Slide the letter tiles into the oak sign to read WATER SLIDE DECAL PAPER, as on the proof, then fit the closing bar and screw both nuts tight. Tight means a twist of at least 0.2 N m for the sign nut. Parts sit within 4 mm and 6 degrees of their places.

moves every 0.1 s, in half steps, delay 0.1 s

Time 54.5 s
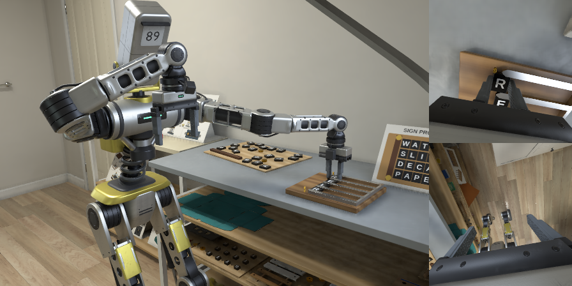C514 R471556486500600500429500430110e411530459 L611624585500600501570500428033e539563573

L509502490
hold
hold
hold
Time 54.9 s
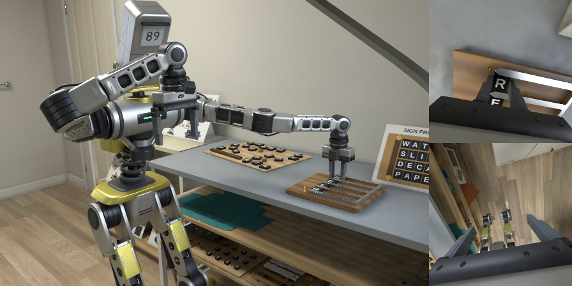C514 R471556486500600500429500430110e411530459 L613624583500600501570500428033e541563576

L500504500500500500514
L500504500500500500507
hold
hold
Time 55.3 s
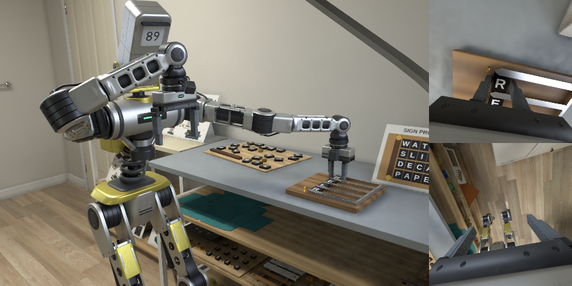C514 R471556486500600500429500430110e411530459 L613624583500600500570500428040e541563576

L500492500
L500476500
L500454500
L499438504
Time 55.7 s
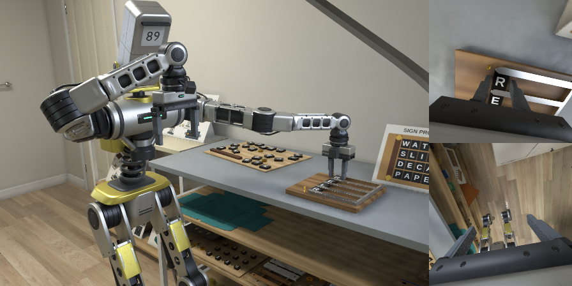C514 R471556486500600500429500430110e411530459 L613621583500600500569500428040e541562575

L490444518500504500500
L478470543500508500500e489484475
L464492572499510502500
L450500597499514502500
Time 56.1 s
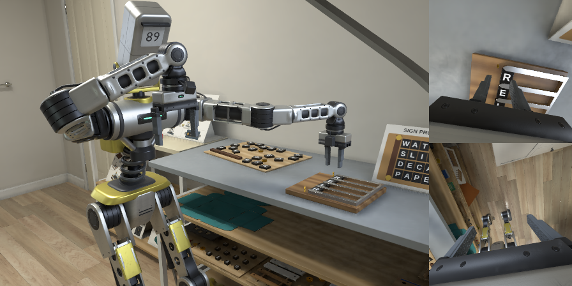C514 R471557486500600500429500430110e411530459 L609612589501600500567500426040e540557571

L443500612500516500500
L440500615502516501500
L441500618502516501500e509502518
L441502618502518501500
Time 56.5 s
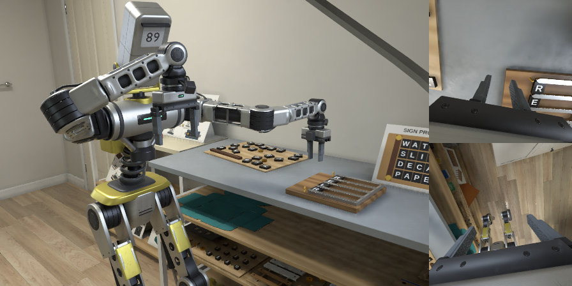C514 R471556486500600500429500430110e411530459 L596612616501600500557500418040e539559571

L441502618501518503500
L441500618501518503500
L441500618500516500500
L442500616500516500500
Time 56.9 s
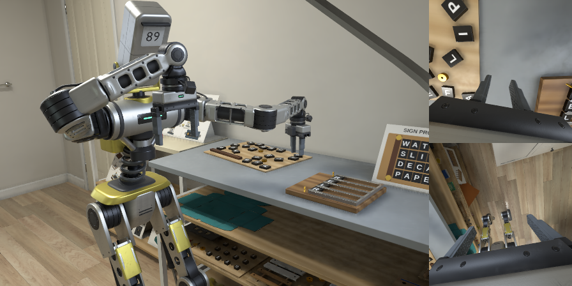C514 R471556486500600500429500430110e411530459 L583612642501600500545500411040e543561581

L442500616500518500500
L441500618502518501500e518502581
L442502614502516501500e514496582
L444508608502516501500e508504587
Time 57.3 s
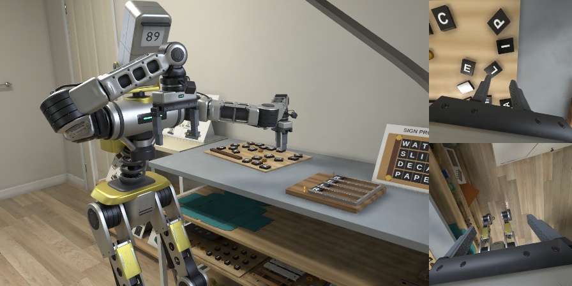C514 R471556486500600500429500430110e411530459 L570612667501600500534500406040e547561598

L454524590500514500500e502510578
L470542562500508500500
L483546532502504501500
L494534513502502501500
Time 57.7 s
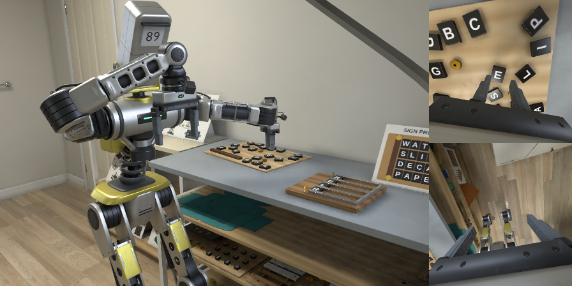C514 R471556486500600500429500430110e411530459 L563620681500600500527500404040e547564610

L499518502
L500508500
hold
hold
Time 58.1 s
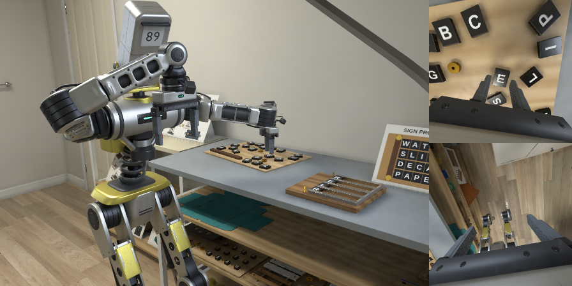C514 R471556486500600500429500430110e411530459 L563622681500600500527500404040e547565611

hold
L501510498
L501522498
L501526498
L500524500
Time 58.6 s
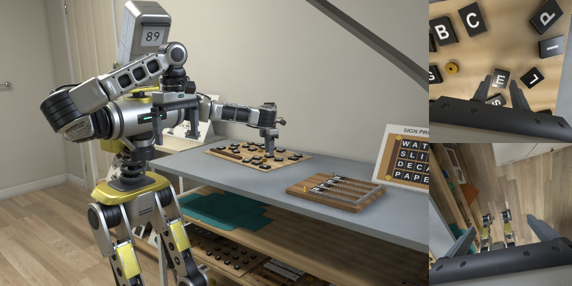C514 R471556486500600500429500430110e411530459 L563624681500600500527500404040e547566611

L500514500
hold
L500500500
hold
L500500500500500500485
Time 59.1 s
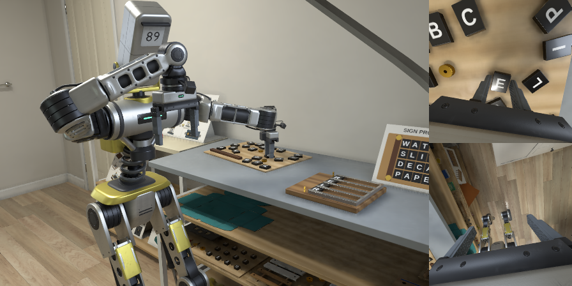C514 R471556486500600500429500430110e411530459 L563628681500600500527500404040e546567611

hold
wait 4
L500498500
L500488500
L500472500
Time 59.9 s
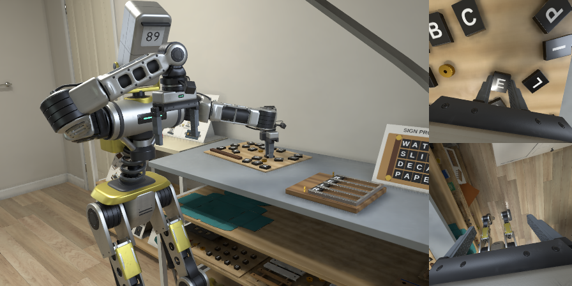C514 R471556486500600500429500430110e411530459 L563627681500600500527500404033e546567611

L500446500
L501428498
L504438489
L510462476500496500500
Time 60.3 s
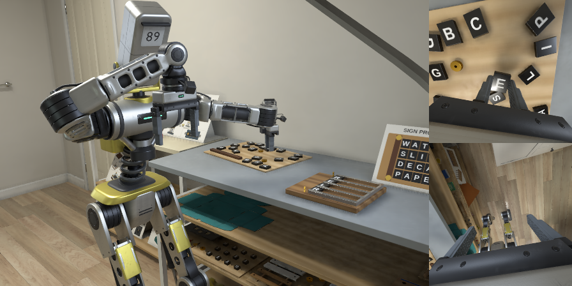C514 R471556486500600500429500430110e411530459 L563617681500600501527500404033e547563610

L526484445500490500500
L540496414500486500500
L549500394499484502500
L554500385497482501500
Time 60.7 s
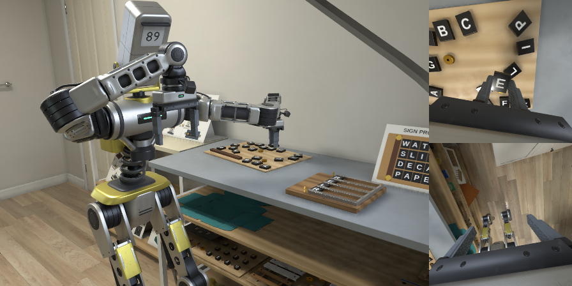C514 R471556486500600500429500430110e411530459 L568612670500600501533501406033e547562600

L555500381498482499500e483488415
L555500381500482500500
L555500381500480500500
L555500381500480500500
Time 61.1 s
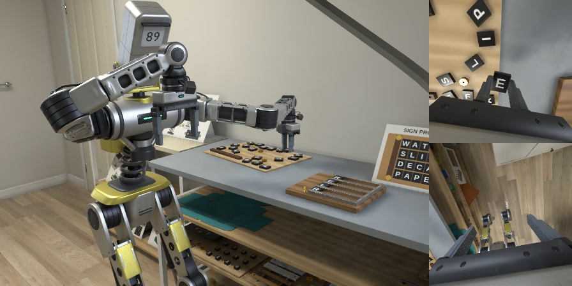C514 R471556486500600500429500430110e411530459 L581612641500600501547501412033e542561578

L555500381498482499500
L555500381498482499500
L554500383500480500500
L554504383501480498500e486490472
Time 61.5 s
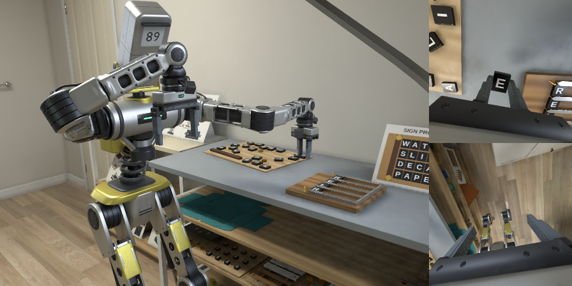C514 R471556486500600500429500430110e411530459 L593612615499600500559501419033e538560568

L549512392499482497500e491492482
L543522407498484499500e496500494
L528530438498490499500
L517532468
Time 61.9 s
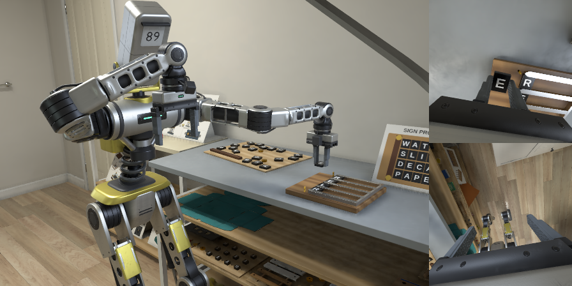C514 R471556486500600500429500430110e411530459 L603615594499600500568501427033e536560566

L506522489498498499500
L501508498500498500500
hold
hold
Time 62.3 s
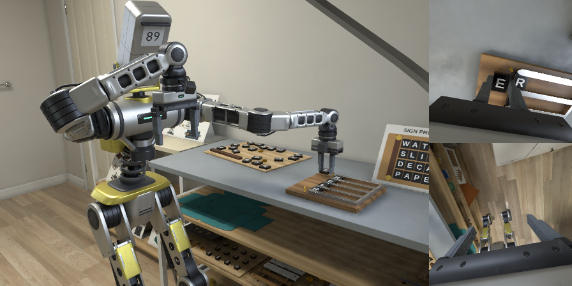C514 R471556486500600500429500430110e411530459 L604619591500600500570500428033e536561567

L501506503
L501516503
L501526503
L500528500
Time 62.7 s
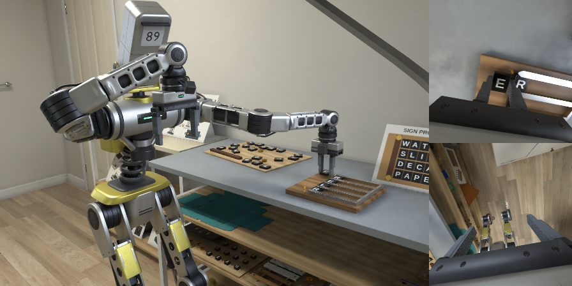C514 R471556486500600500429500430110e411530459 L604621591500600500570500428033e536562567

L501520498
L506508496
L513504487
L519504481
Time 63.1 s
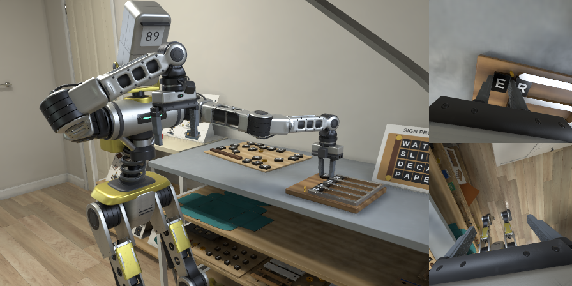C514 R471556486500600500429500430110e411530459 L605624590500600500570500428033e537564569

L523504474
L526504473
L526504473
L523504476
